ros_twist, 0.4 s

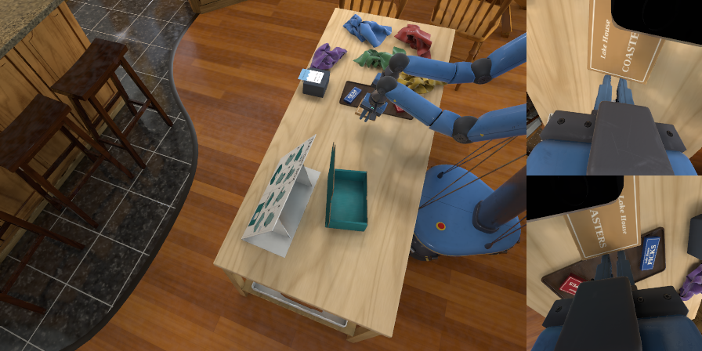R 632 -56 116, 21 3 -98, 98 -6 21, 13. L 640 66 116, 20 -5 -98, -98 6 -21, 13. Base. Camera 564 1081 1296, 27 -42 -87, -90 -43 -7

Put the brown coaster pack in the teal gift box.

right_twist: {linear: {x: 0.001, y: 0.000, z: 0.000}, angular: {x: 0.00, y: 0.00, z: 0.00}}
right_gripper: {position: 0.013}
left_twist: {linear: {x: 0.000, y: -0.001, z: 0.000}, angular: {x: 0.00, y: 0.00, z: 0.00}}
left_gripper: {position: 0.013}
cmd_vel: {linear: {x: -0.011, y: 0.045}, angular: {z: 0.107}}
